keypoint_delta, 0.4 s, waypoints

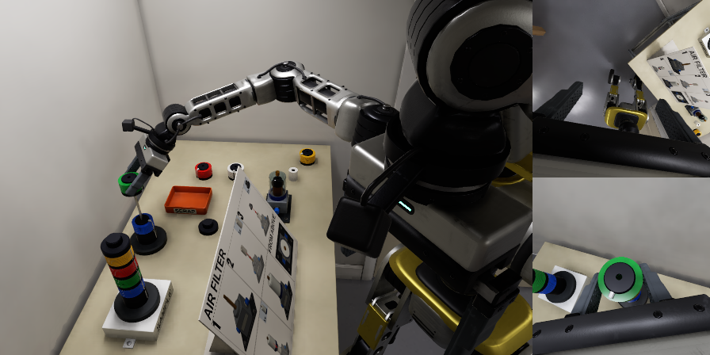R -362 638 784, -65 71 -28, -40 0 92, 55. L 104 284 204, 0 100 0, -51 0 86, 110. Base. Camera 1655, -2 62 78, 100 3 0

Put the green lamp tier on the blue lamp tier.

R500547500496501509504500491 L500500500 B500500500
